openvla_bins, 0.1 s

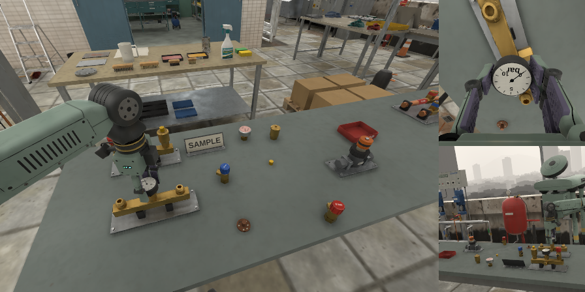R -191 109 527, 0 76 65, 6 -65 76, 50. Base. Head -7 40. Camera 536, 0 -76 -65

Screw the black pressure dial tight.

128 128 128 128 159 153 94 128 128 128 128 128
